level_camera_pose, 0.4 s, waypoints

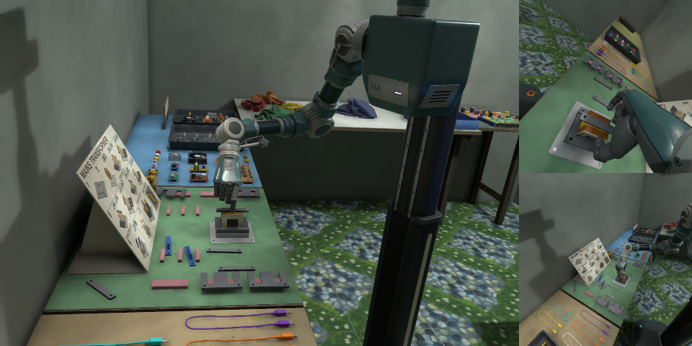R -40 555 1183, 3 100 -3, 3 -3 -100, 37, tips 15 12 114, 15 84 117, 6 43 74, -10 40 66, -21 39 60. Base. Camera 644, 2 35 93, 100 -7 0
R490639546503600497503497400037t500500500i500500500m500500500r500500500l500500500 B500500500

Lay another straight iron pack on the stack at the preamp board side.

R491636546512598483457490410069t500476509i501521507
